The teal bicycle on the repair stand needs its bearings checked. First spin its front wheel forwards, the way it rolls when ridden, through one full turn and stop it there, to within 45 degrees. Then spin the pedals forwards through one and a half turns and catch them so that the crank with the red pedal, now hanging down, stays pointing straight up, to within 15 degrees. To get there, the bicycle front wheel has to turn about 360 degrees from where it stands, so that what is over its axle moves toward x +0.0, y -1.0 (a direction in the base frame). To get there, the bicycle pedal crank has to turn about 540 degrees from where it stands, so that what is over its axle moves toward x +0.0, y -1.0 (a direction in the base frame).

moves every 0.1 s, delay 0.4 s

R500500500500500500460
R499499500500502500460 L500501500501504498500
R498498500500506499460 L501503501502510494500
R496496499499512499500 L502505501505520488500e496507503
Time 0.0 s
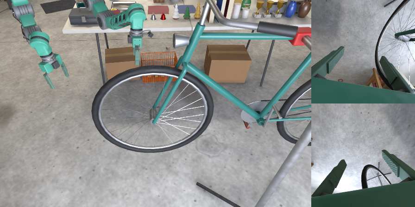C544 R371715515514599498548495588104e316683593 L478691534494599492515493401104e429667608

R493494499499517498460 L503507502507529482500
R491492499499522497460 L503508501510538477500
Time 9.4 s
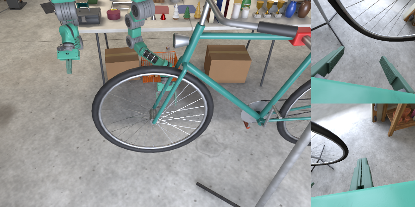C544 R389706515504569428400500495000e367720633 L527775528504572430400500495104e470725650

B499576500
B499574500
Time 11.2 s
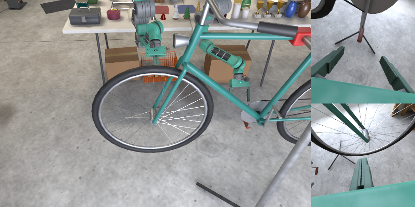C544 R508706523504569428400500494000e484720641 L645775537504572430400500494104e587725658

hold
hold
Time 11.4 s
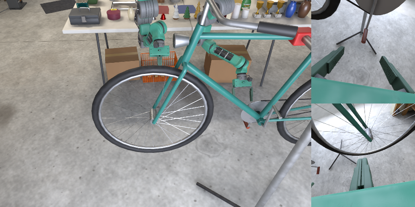C544 R512706524504569428400500494000e488720641 L649775537504572430400500494104e592725658

hold
R501491495498500500500
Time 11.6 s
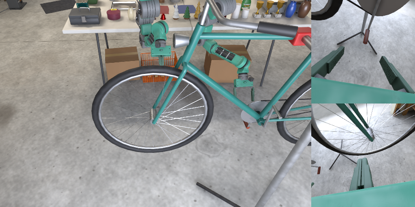C544 R514706524504569428400500495000e490720641 L651775537504572430400500494104e593725659

R500481489496500500500
R500469480494500500500
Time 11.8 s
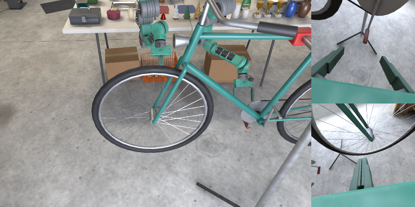C544 R513706524504569428400500494000e490720641 L650775537504572430400500494104e593725659

R500462474493500499500
R502455468492500499500
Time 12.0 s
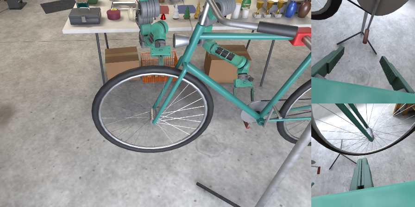C544 R513706524504569428400500494000e490720641 L650775537504572430400500494104e593725659

R503454465491500499500
R504455460490500500500
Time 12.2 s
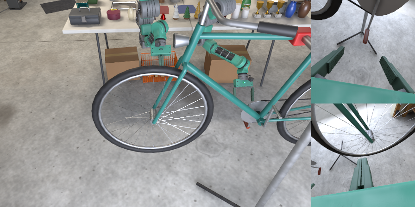C544 R513702521504567426400500494000e491720636 L650775538504572430400500494104e593725659

R505458457489500500500
R506464452489500500500
